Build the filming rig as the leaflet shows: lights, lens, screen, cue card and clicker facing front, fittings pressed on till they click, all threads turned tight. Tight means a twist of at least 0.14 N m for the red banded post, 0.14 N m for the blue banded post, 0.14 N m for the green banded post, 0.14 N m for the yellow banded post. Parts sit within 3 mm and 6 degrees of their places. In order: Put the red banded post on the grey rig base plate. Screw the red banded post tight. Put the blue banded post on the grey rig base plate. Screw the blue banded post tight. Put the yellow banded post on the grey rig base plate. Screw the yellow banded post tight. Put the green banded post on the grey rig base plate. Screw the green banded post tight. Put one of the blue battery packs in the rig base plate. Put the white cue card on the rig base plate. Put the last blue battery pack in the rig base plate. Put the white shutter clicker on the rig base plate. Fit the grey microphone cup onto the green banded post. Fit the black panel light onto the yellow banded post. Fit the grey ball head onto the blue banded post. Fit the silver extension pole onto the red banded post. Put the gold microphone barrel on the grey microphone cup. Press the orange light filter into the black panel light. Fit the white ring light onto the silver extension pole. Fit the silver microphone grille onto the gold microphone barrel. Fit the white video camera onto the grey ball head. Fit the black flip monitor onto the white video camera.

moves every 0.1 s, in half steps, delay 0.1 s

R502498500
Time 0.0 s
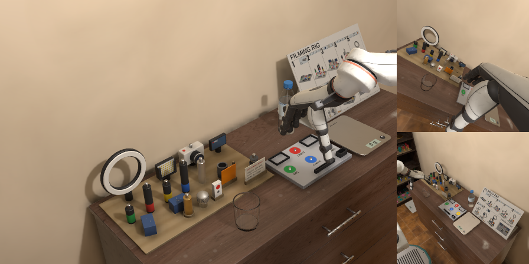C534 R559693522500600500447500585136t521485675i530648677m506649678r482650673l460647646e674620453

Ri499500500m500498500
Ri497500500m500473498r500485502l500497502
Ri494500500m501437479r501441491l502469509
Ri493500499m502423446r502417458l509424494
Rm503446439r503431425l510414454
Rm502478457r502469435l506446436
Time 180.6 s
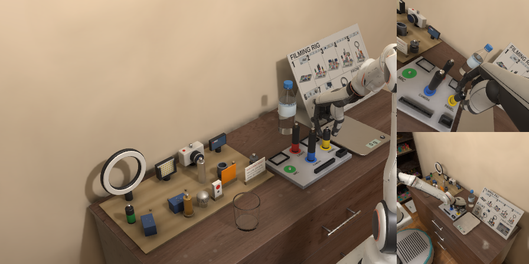C534 R596744607501600499438501578000t504552676i539582678m510563598r486559588l469557579e608629495

Rt508505500i496493498
Rt508504500i496494498
Rt509504500i495495498
Rt510504499i493495498
Rt512504498i493495497
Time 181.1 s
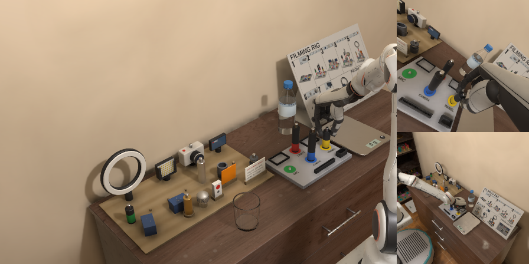C534 R596744607500600499438501578000t507552676i536582678m510563598r486559588l469557579e608629495

Rt512504498i493494497
Rt512506498i494493497
Rt510507498i494492498
Rt508509497
Rt503499499i497501499
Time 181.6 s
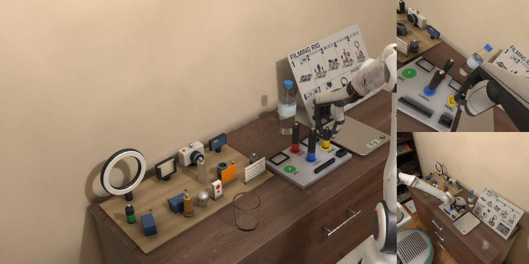C534 R597744607500600499438501578008t519546677i524588678m510563598r486559588l469557579e608629495

Rt501496499i499503499
Rt500496500i501504500
Rt494498500i506502500
Rt487502500i512498500
Rt484507500i515493500
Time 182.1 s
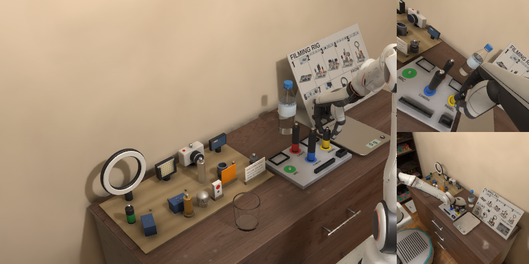C534 R597744607500600499438501578014t520542676i524591678m510563598r486559588l469557579e608629495

Rt488509500i512492500
Rt496509500i505492499
Rt503509499i498491498
Rt507509499i495491498
Rt508505500i495493499
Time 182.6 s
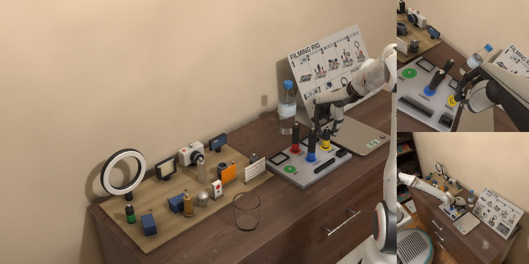C534 R596744607501600499438501578000t505553676i539581677m510563598r486559588l469557579e608629495

hold
Rt509504499i495495498
Rt510504498i494495497
Rt511504498i493495497
Rt512505498i493494497
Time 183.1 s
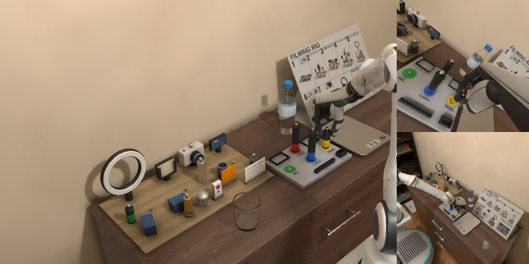C534 R596744607500600499438501578001t509550676i534583679m510563598r486559588l469557579e608629495

Rt512506498i493493497
Rt511508498i494492497
Rt509509497i496491497
Rt504500500i497500500
Rt502497500i499503500
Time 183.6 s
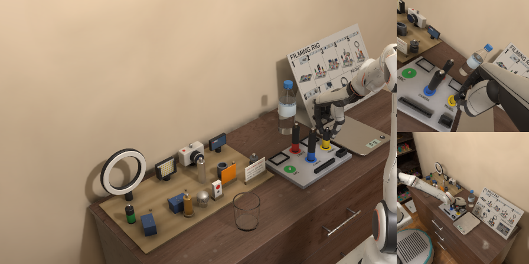C534 R597744607500600499438501578008t520546677i523587678m510563598r486559588l469557579e608629495

Rt501496500i500504500
Rt497497499i504502499
Rt490501500i510499500
Rt484505500i514495500
Rt485508500i514493500
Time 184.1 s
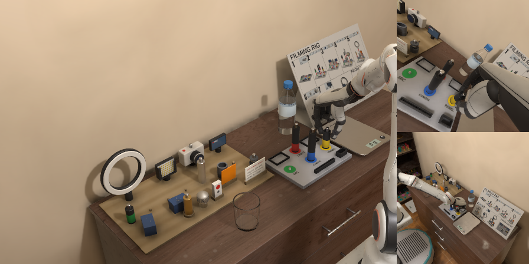C534 R596744607500600499438501578013t518542676i527591678m510563598r486559588l469557579e608629495

Rt492509499i507492499
R500500498t501509499i500492499
Rt506510499i495491498
Rt507508499i495491498
Rt508505500i496494498
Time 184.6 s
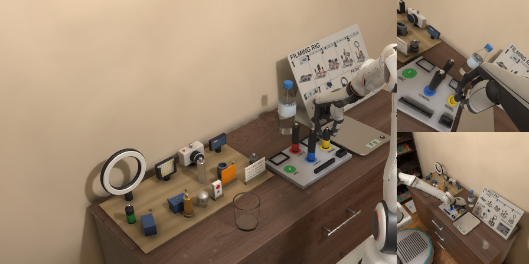C534 R596745607500600499438501578000t506553676i538581678m510563598r486559588l469557579e608629495

Ri496494498
Rt510504499i495495498
Rt511503499i493495498
Rt512504498i492495497
Rt512505498i492494497
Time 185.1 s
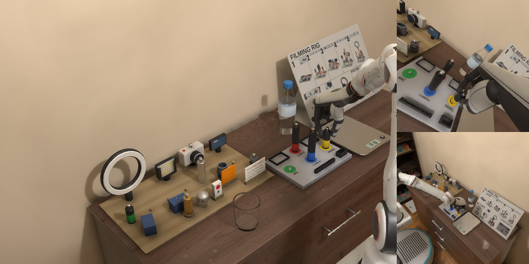C534 R596744607500600499438501578002t509550676i534584679m510563598r486559588l469557579e608629495

Rt512507498i494492497
Rt510508497i495491497
Rt508509497
Rt503498500i498501500
Rt501496500i500504500
